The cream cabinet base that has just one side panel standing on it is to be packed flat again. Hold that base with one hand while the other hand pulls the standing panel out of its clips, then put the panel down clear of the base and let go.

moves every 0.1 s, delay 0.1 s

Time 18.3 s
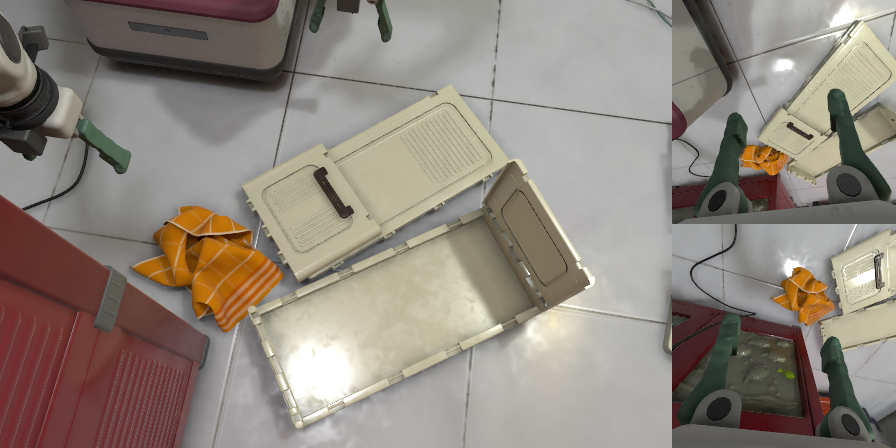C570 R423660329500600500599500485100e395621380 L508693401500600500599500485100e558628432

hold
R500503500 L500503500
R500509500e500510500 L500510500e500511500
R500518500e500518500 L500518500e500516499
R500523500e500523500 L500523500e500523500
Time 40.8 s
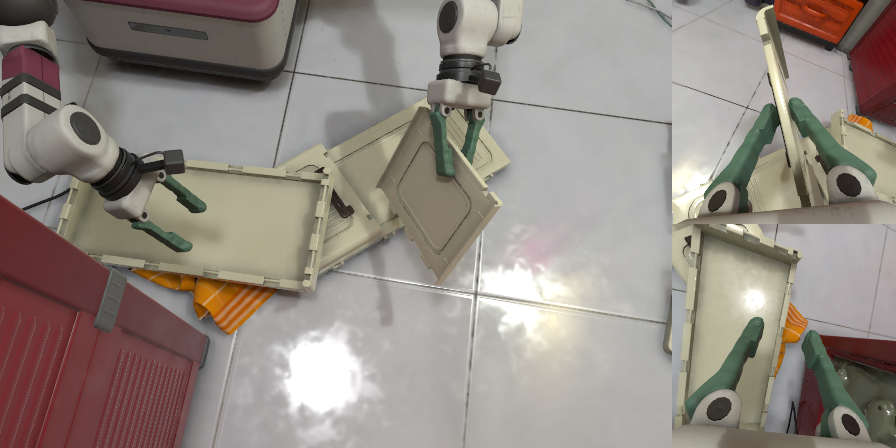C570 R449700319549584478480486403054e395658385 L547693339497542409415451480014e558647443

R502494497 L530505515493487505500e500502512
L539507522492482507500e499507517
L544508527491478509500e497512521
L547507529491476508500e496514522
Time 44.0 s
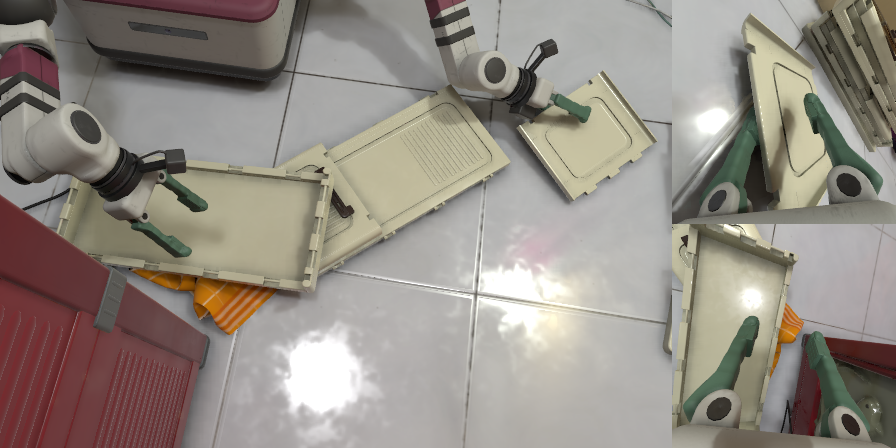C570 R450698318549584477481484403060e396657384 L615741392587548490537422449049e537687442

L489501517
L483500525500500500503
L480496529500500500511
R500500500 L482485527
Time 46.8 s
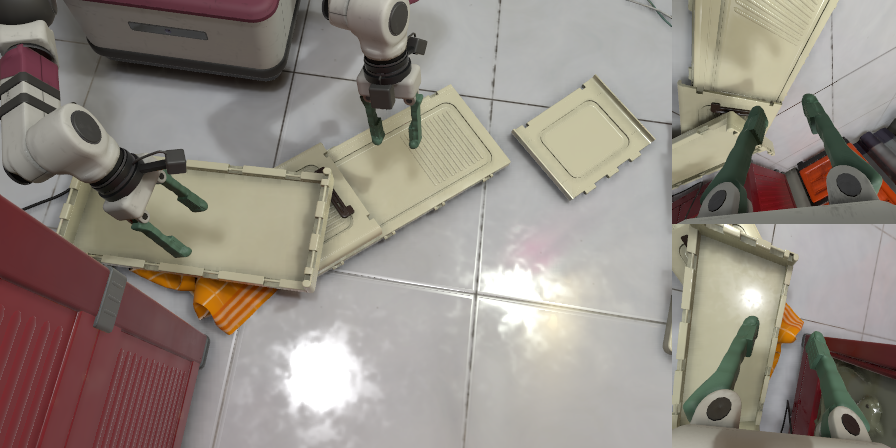C570 R450698318549584477481484403060e396657384 L524709359515591461593474475045e539685432

L456505477494501517500
L461507478494501515500
L468509480496501512500
L477512483497501508500
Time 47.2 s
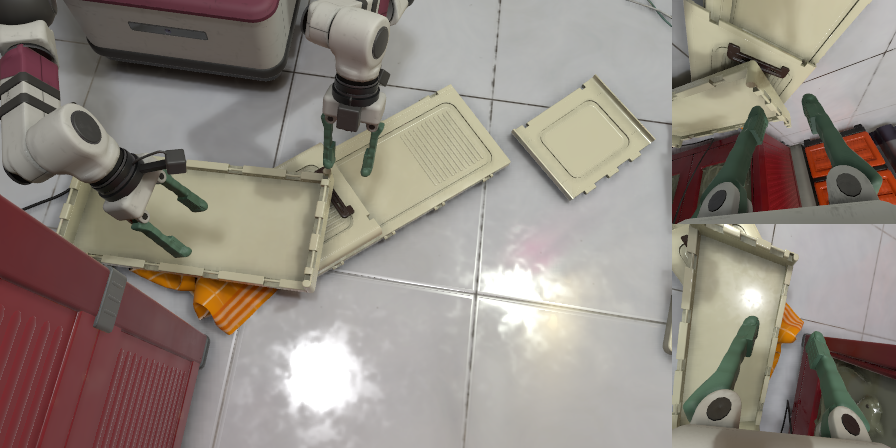C570 R450698318549584477481484403060e396657384 L505712348491587452597497475045e524696426

L485515485498500505500
L493516489
L498514492
L500508496
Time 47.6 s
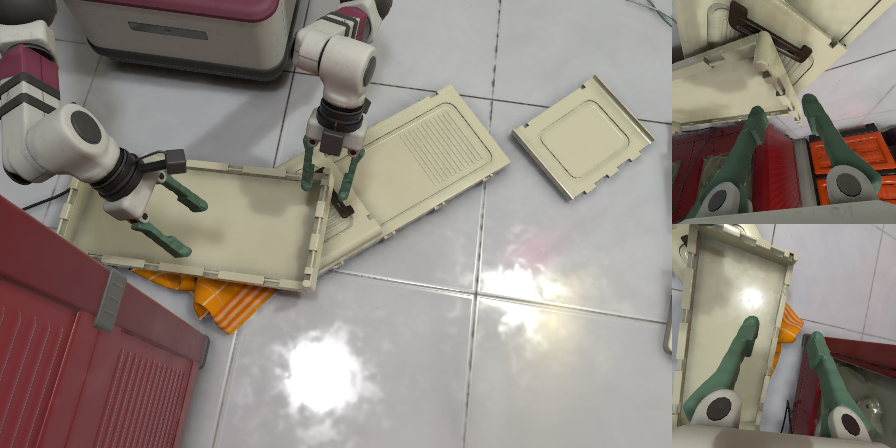C570 R450698318549584477481484403060e396657384 L498718342483585450597504475045e514700423

hold
R500500500
hold
L499501499500500500497
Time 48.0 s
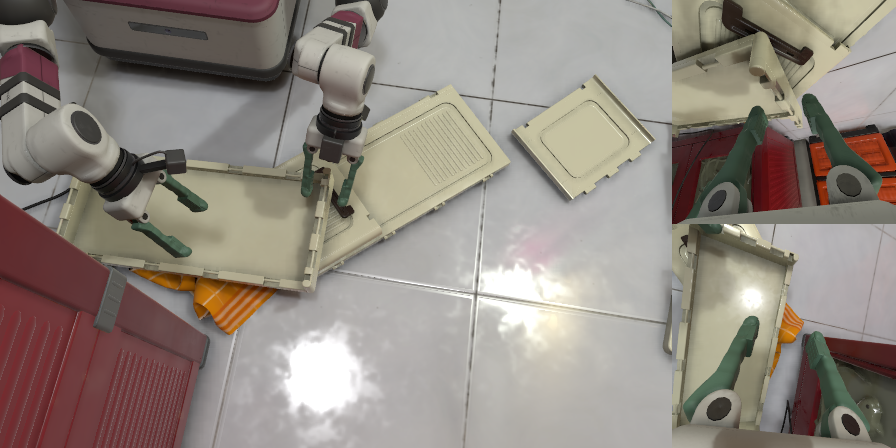C570 R450698318549584477481484403060e396657384 L498720341483585450597504475045e513701423

L497508491502500500500
L496515484503500500494
L495519484502500500500
L495520486501500500495
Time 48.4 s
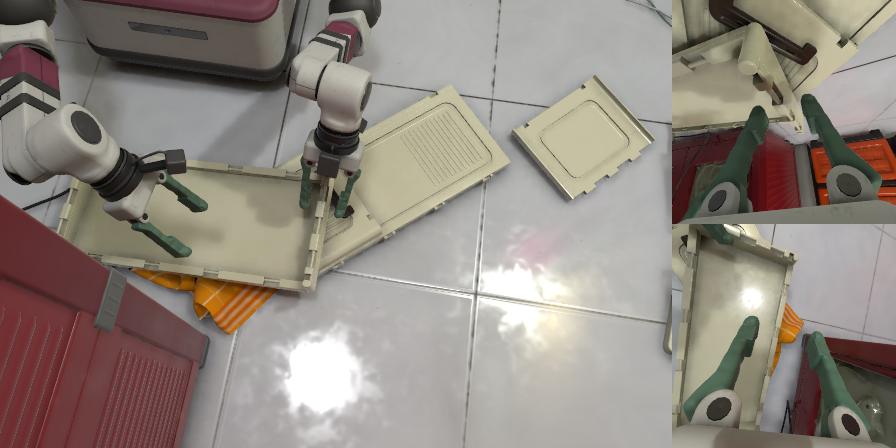C570 R450698318549584477481484403060e396657384 L496725336483586453597505475040e510701419

L496518490
L497513493
L499507496
hold
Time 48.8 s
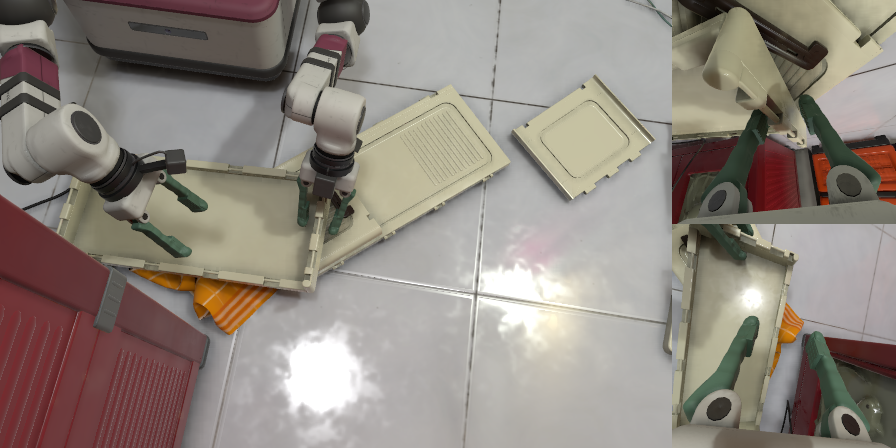C570 R450698318549584477481484403060e396657384 L495732332483587453597505475038e505702417

hold
L500500500500500500462
L500500500
hold
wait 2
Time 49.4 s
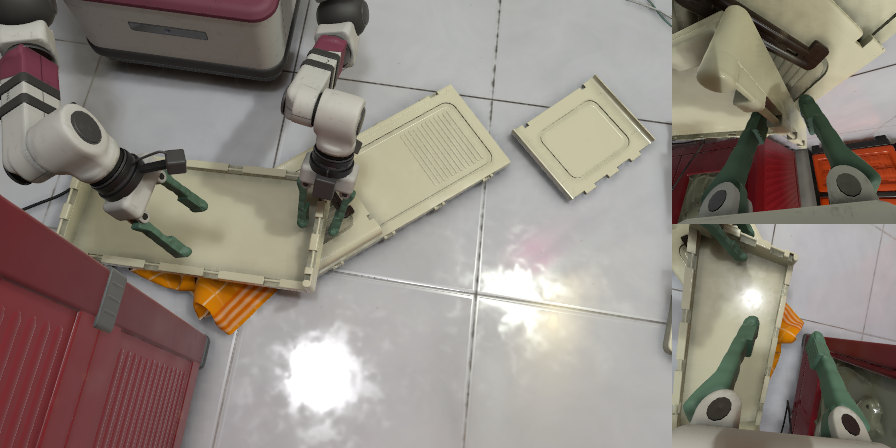C570 R450698318549584477481484403060e396657384 L495732332483587453597505475037e505702416

hold
hold
hold
hold
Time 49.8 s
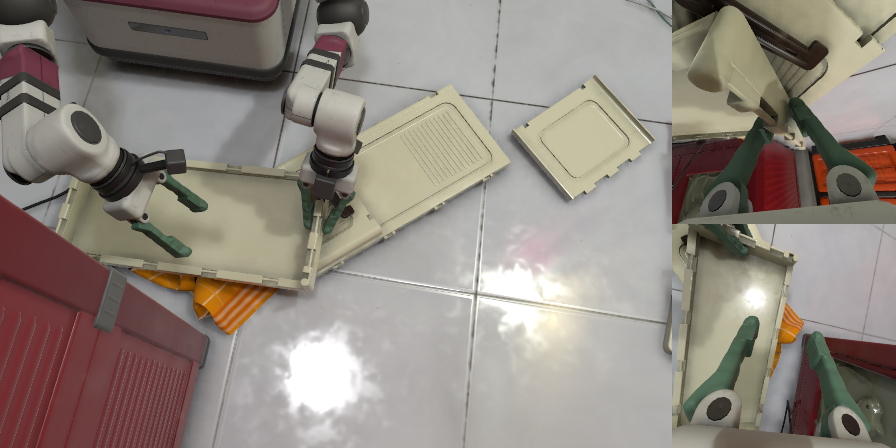C570 R450698318549584477481484403060e396657384 L495732332483587453597505475015e505702416

hold
hold
hold
L500498500500501503500
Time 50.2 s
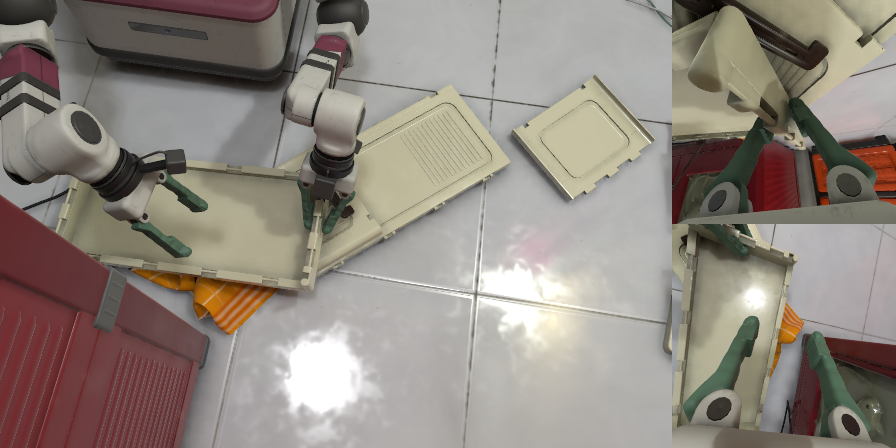C570 R450698318549584477481484403060e396657384 L495732332483587453597505475015e505702416

L499496500501501506500
L498494500501502509500
L499492500501502510500
L499489501502502510500
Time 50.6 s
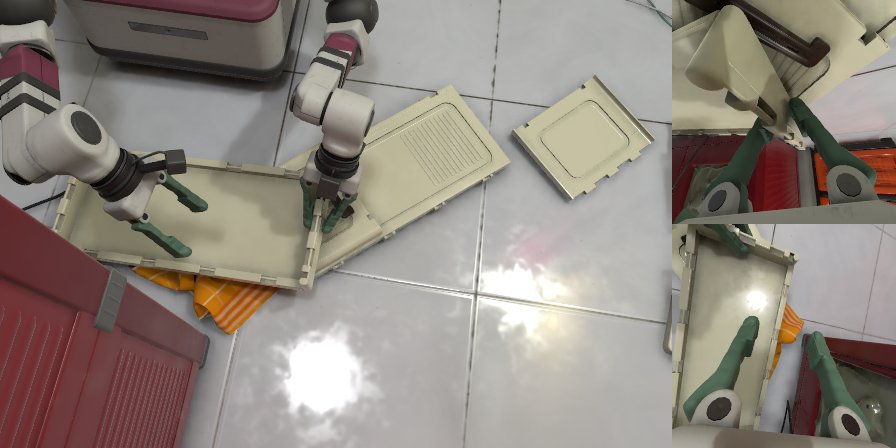C570 R450698318549584477481484403060e396657384 L495731332475586455595513472015e509700416

L499487500502501508500
L499487500501500506500
L499488500500500504500
L499492501500500503500
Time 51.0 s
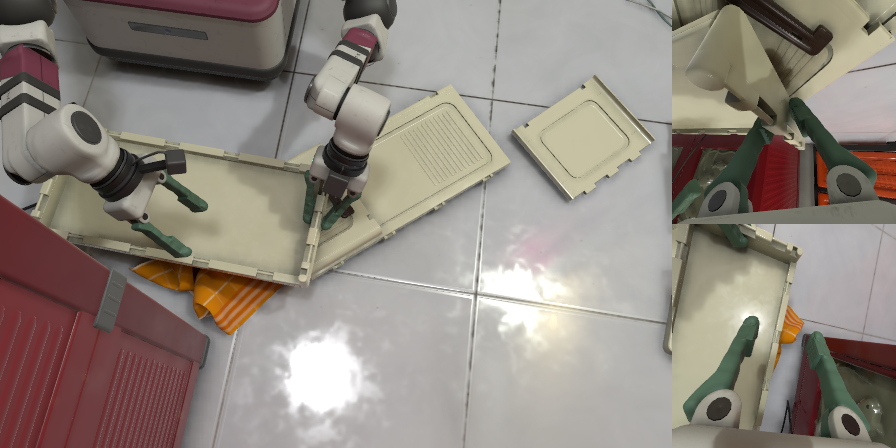C570 R450698318549584477481484403060e396657384 L494726332467584457593522472015e516697415

L499497500500500503500
hold
L500499500501500503500
hold
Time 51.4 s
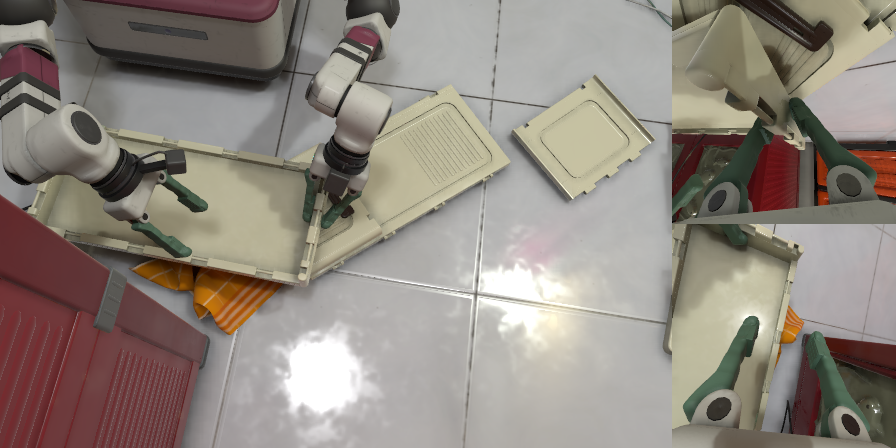C570 R450698318549584477481484403060e396657384 L494725332466584457593523472015e517696415

hold
hold
hold
L498498500500500503500
hold
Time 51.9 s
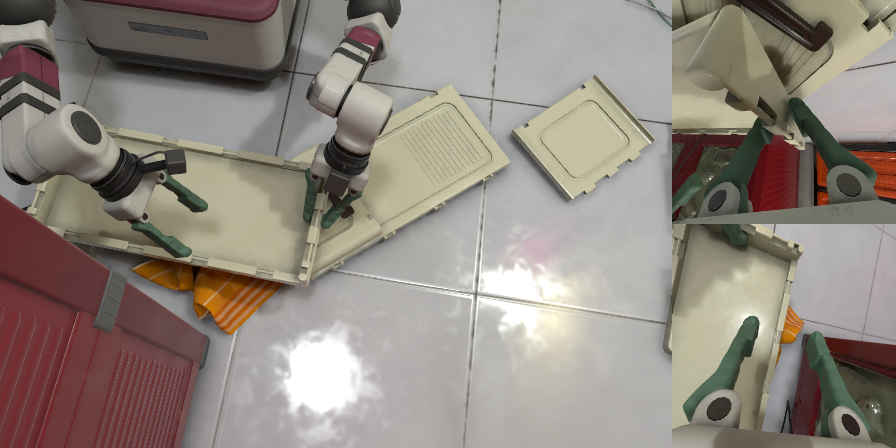C570 R450698318549584477481484403060e396657384 L494724332466584457593523472015e518696415

hold
hold
L509501501
L520502501500499502500
L530502502500497501500
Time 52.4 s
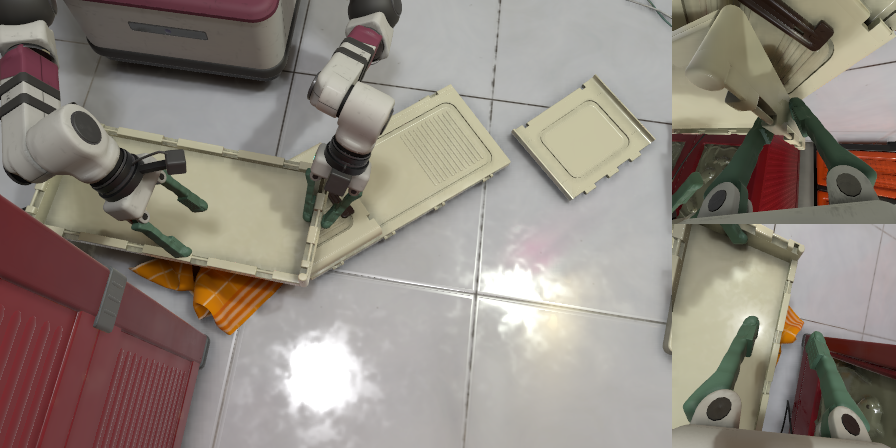C570 R450698318549584477481484403060e396657384 L495725332465583457593524472015e519695415

L536501503500496500500
L540500505500496500500
L541499505500496500500
L542498505500496500500
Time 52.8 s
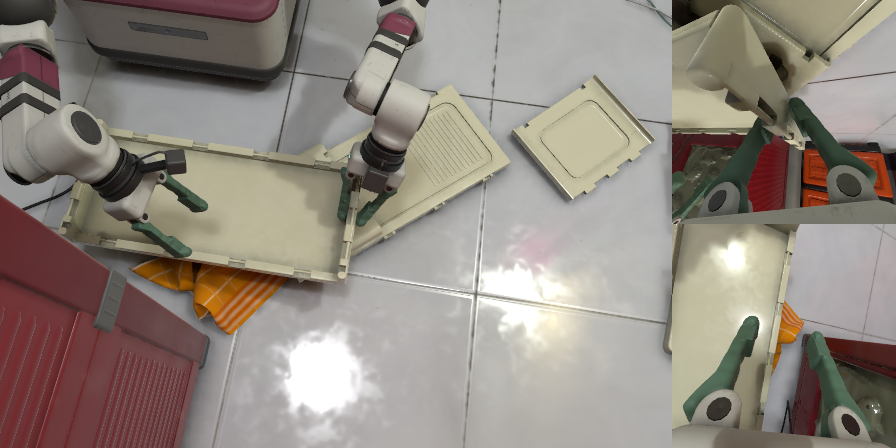C570 R450698318549584477481484403060e396657384 L511726333468583455594523476015e532688420

L542499506500495501500
L541499506500495501500
L541499507500494501500
L541499508500494501500
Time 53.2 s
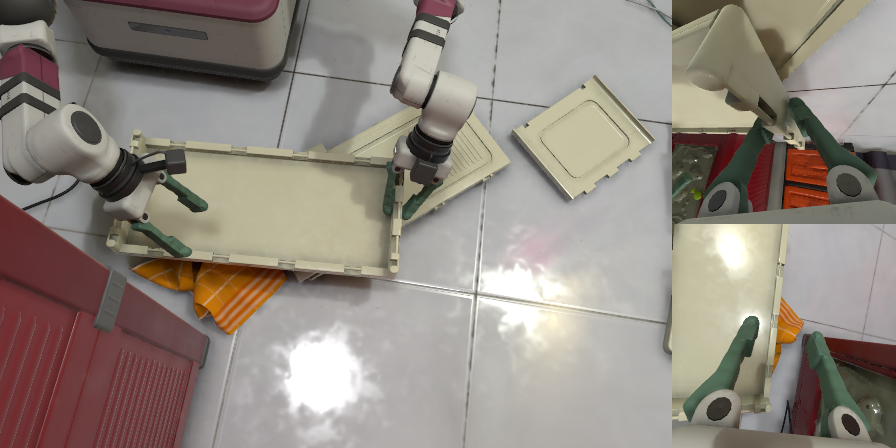C570 R450698318549584477481484403060e396657384 L530725336471584453596523482015e543678424

L541499508500493501500
L541498508501492501500
L541499508500491501500
L540499508500489501500
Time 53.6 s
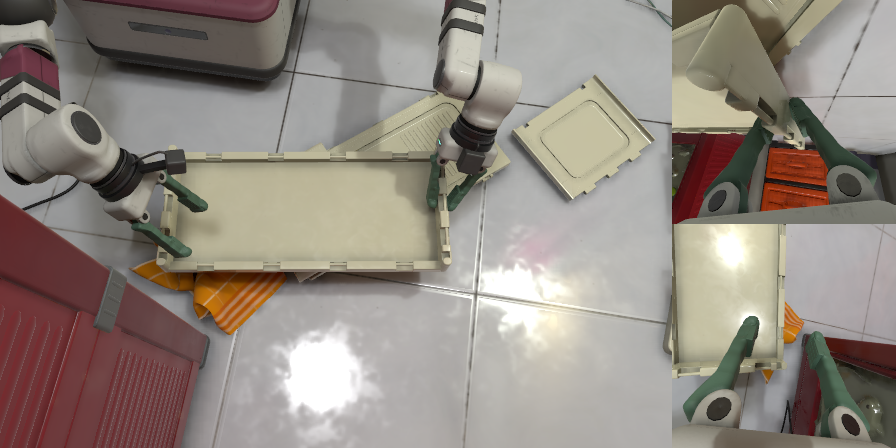C570 R450698318549584477481484403060e396657384 L548725340477584451597523493015e550669427

L538499505500488501500
L532499500500487501500
L526499495500487501500
L520499490500487502500
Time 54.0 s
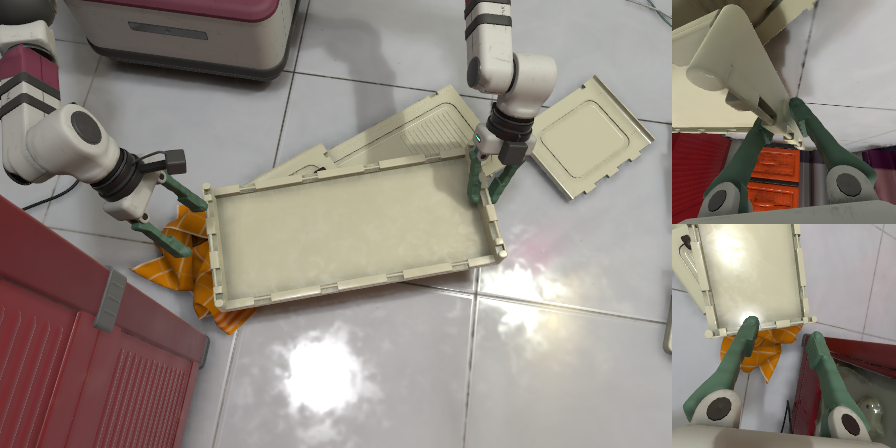C570 R450698318549584477481484403060e396657384 L565725342487584447597522511015e552665428

L515499485499487503500
L513501479499487502500
L511506476499488502500
L507519482498492502500
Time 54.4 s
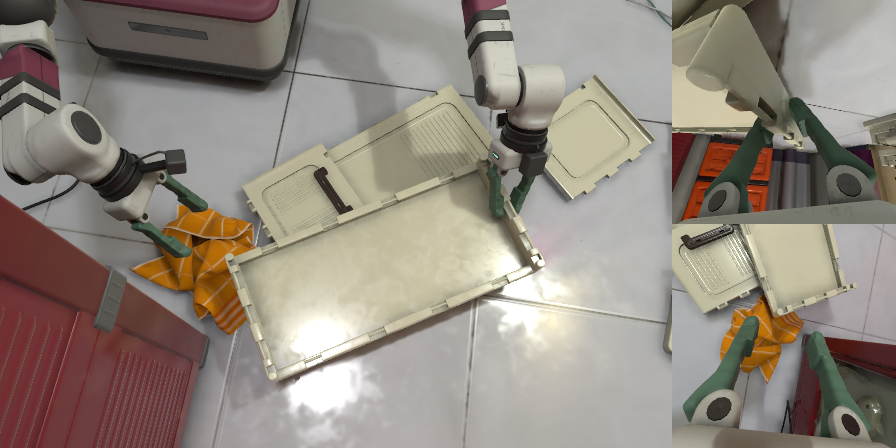C570 R450698318549584477481484403060e396657384 L574726335499585447593521531015e548669420

L503531490498496502500
L500534496
L499530499499499502500
L499522500500498499500
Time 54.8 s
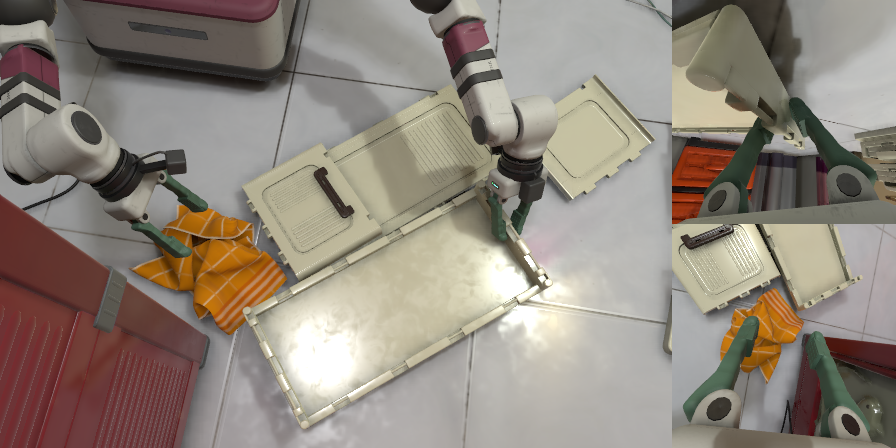C570 R450698318549584477481484403060e396657384 L576738330503585447589521539015e539675408

L499515501502497496500
L500510501503496495500
L500506501504496495500
hold
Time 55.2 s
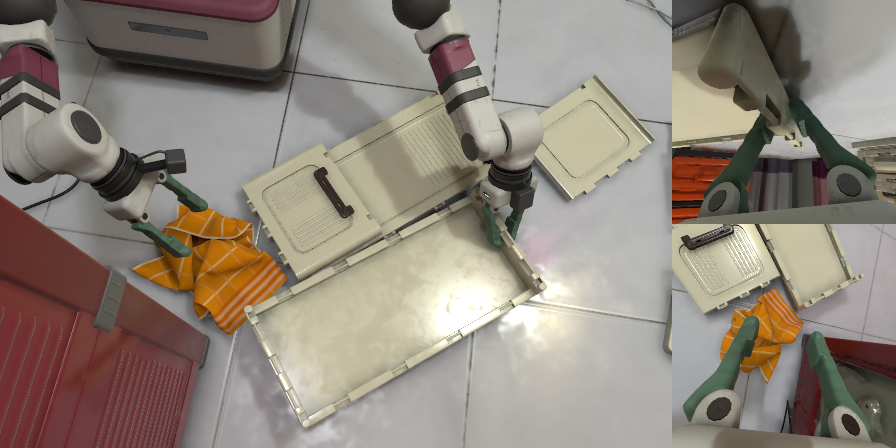C570 R450698318549584477481484403060e396657384 L576745330509585449588517544014e534677404

L499503501501500499500
hold
hold
L499499501498503504500
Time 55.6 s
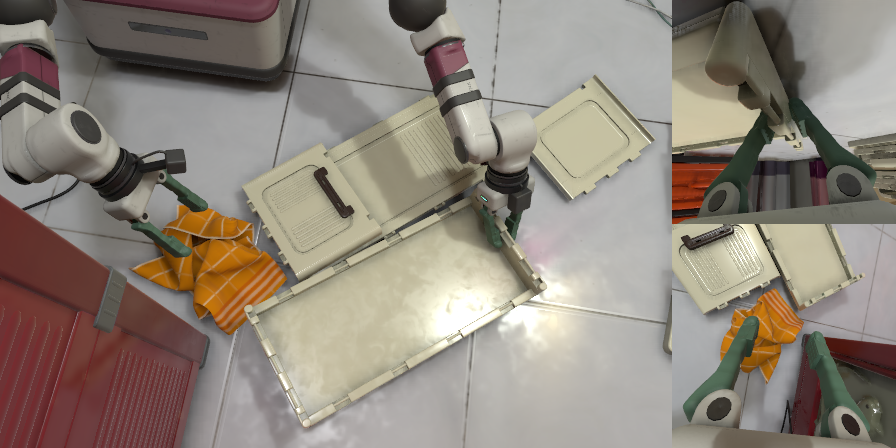C570 R450698318549584477481484403060e396657384 L577745330513586451588513546014e533678404

L498496500496505507500
L499492499496504507500
L499491498496502506500
L500494497497499503500
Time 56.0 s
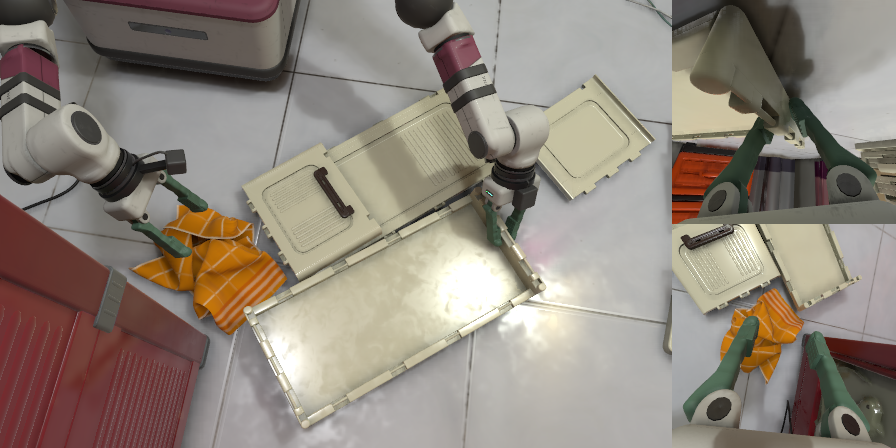C570 R450698318549584477481484403060e396657384 L576744330503584447589522540015e535676403

L501499497498497501500
L501503499499496500500
L500505501501497499500
L501504501502497497500
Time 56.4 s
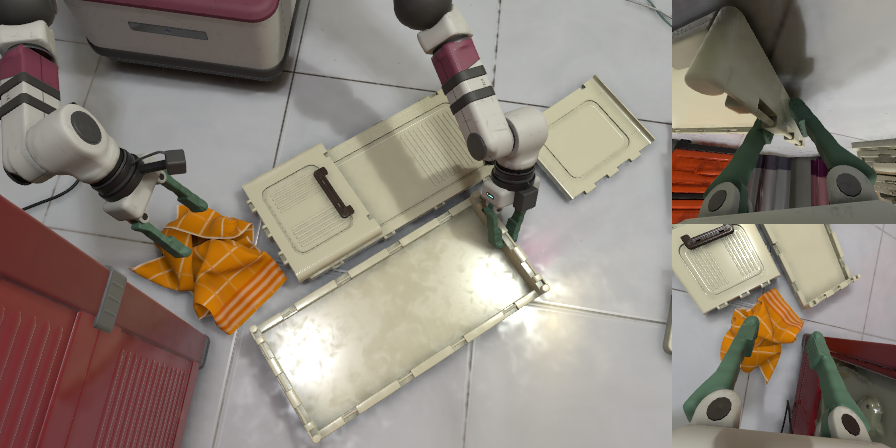C570 R450698318549584477481484403060e396657384 L577744329506584446587522544015e535676403

L501503501504496495500
L500503501503496496500
L500503501502497498500
hold
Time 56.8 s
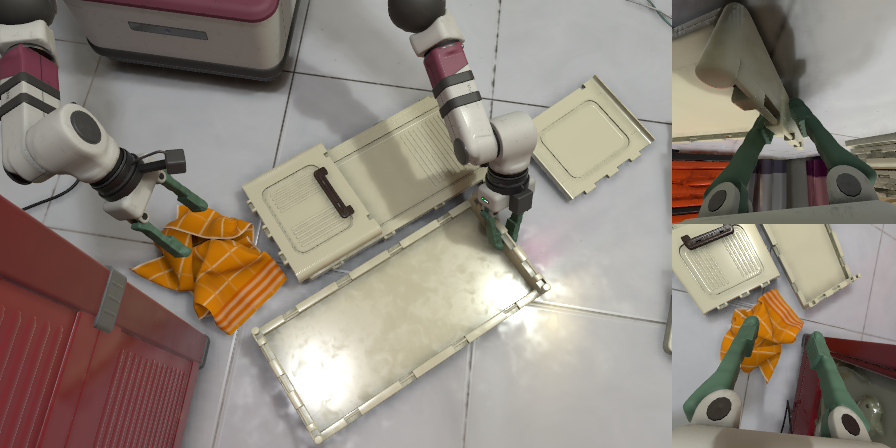C570 R450698318549584477481484403060e396657384 L577745329514585450587514548014e533678403

hold
L500500500500500501500
hold
hold
hold
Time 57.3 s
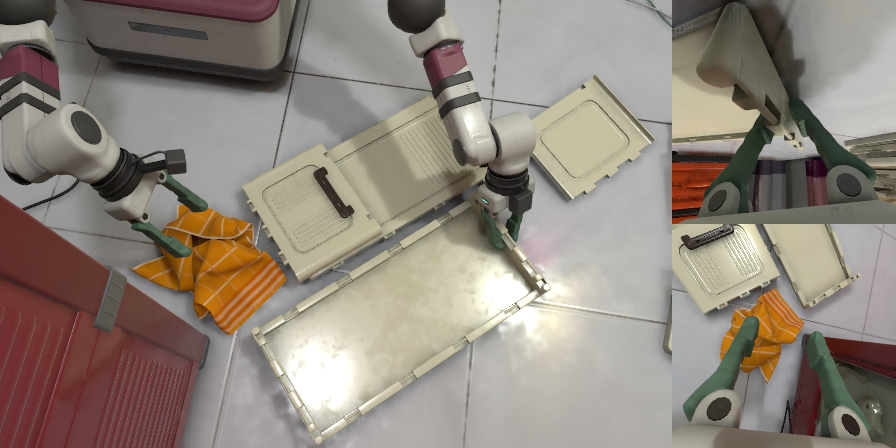C570 R450698318549584477481484403060e396657384 L577745329514586451586513548014e533678403

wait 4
L500499500500500501526
L500500500500500500500
hold
hold
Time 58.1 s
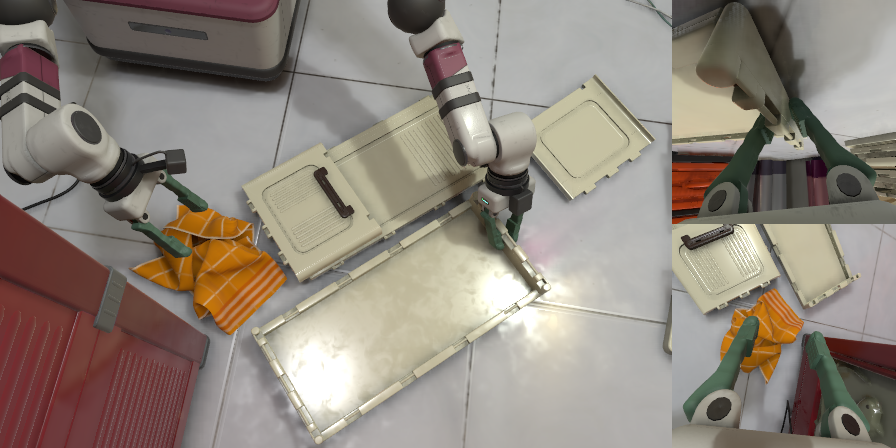C570 R450698318549584477481484403060e396657384 L577745329515586451587513548015e532678403

hold
hold
hold
hold
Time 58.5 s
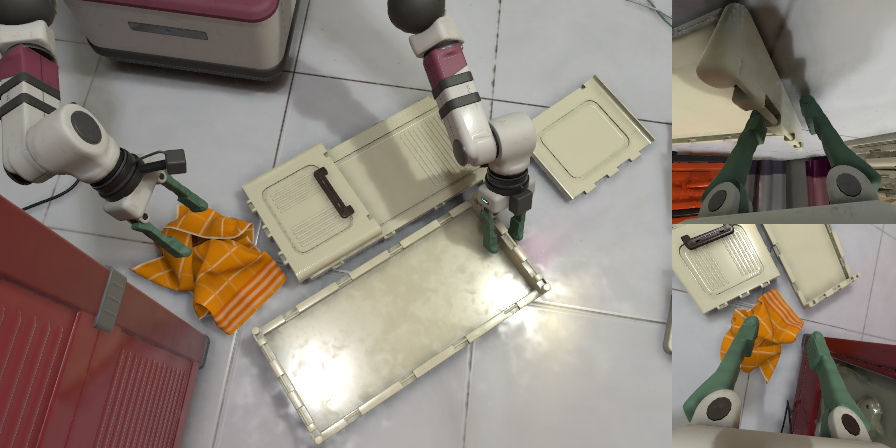C570 R450698318549584477481484403060e396657384 L577745329514586451587513548040e532678403

hold
L499494504500499499500
L497486510501499499504
L494476514
L491465515500500500511
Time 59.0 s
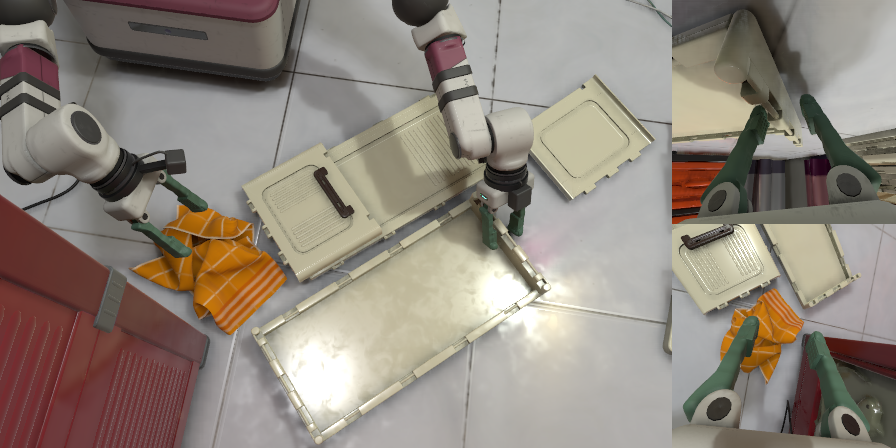C570 R450698318549584477481484403060e396657384 L576742331516586451586512549040e535680409

L488460515
L487460513500501500512
L488465510
L489470508500500501504
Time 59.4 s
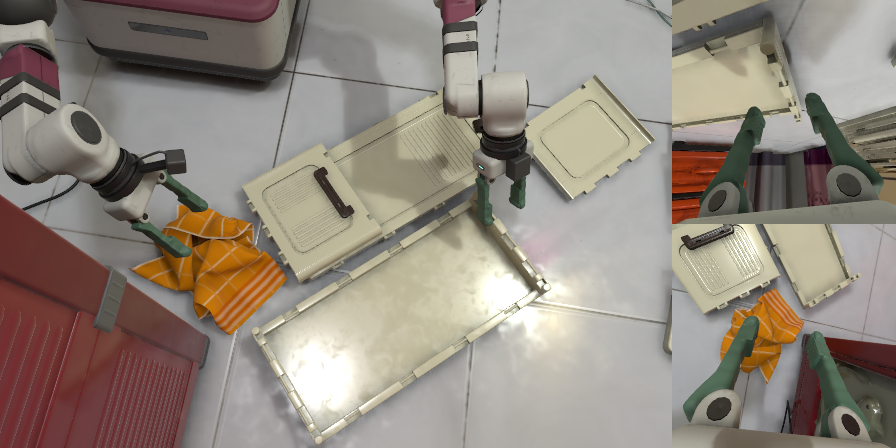C570 R450698318549584477481484403060e396657384 L572726338517586451586511549056e546674424

L491476507
L493481505
L496488503
hold
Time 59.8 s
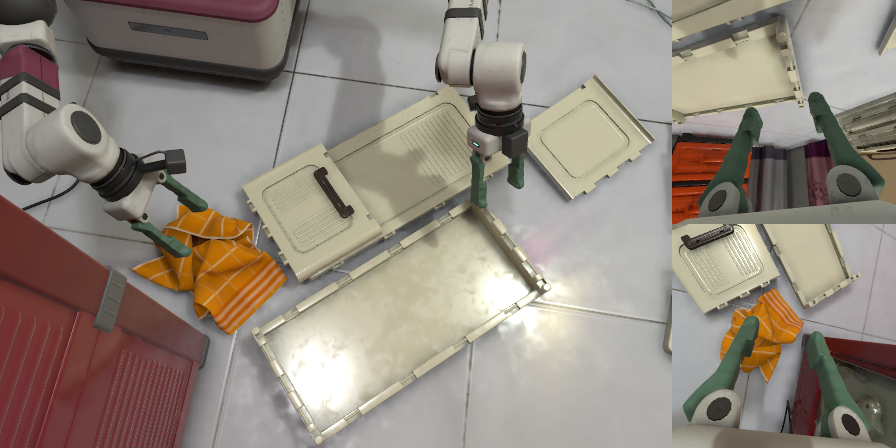C570 R450698318549584477481484403060e396657384 L568715341516586451586512550060e552664429

L500499500
hold
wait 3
L501500500
hold
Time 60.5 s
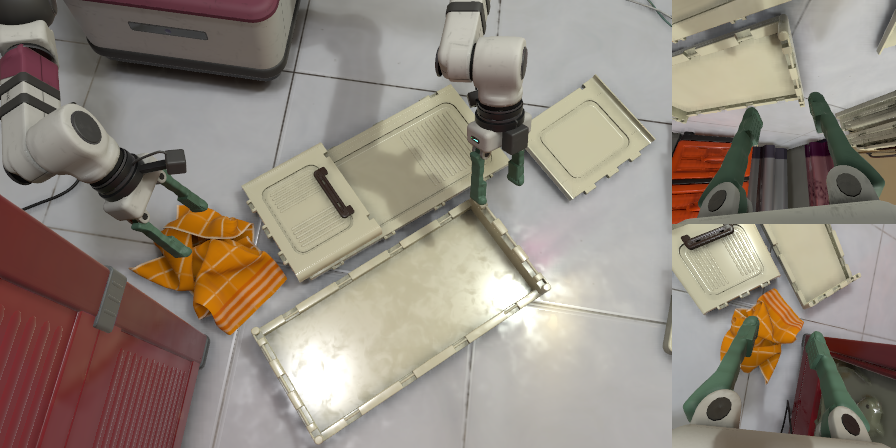C570 R450698318549584477481484403060e396657384 L567713341516586451586512549060e553662430

hold
hold
hold
hold
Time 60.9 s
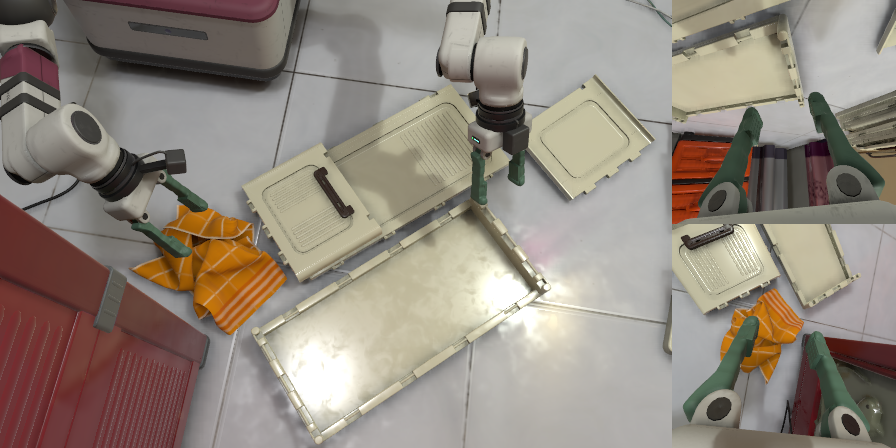C570 R450698318549584477481484403060e396657384 L568713341516586451586512549060e553662430

hold
hold
hold
hold
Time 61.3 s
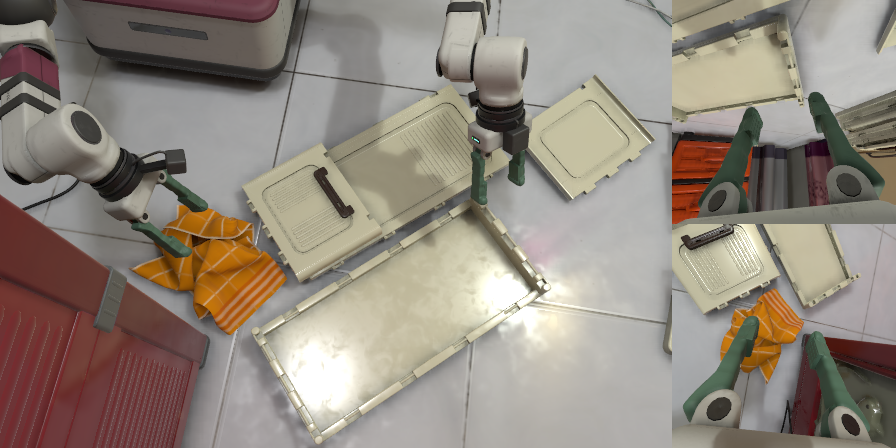C570 R450698318549584477481484403060e396657384 L568713341516586451586512549060e553662430

done
